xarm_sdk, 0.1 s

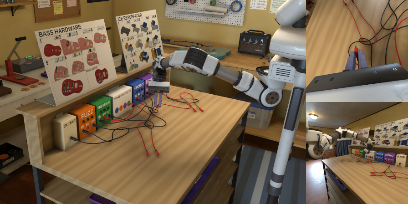R 753 73 948, -25 55 -79, 91 42 0, 10. Base. Camera 59 1397 1600, 44 -81 -39, -87 -49 3
arm.set_servo_cartesian([752.8, 72.6, 947.9, -179.8, -37.5, 114.4])
arm.set_gripper_position(78)
base.move(0.0, 0.0, 0.0)

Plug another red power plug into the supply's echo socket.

arm.set_servo_cartesian([768.5, 75.7, 947.1, -179.8, -37.4, 98.0])
arm.set_gripper_position(2)
base.move(-0.1, -0.1, 0.0)
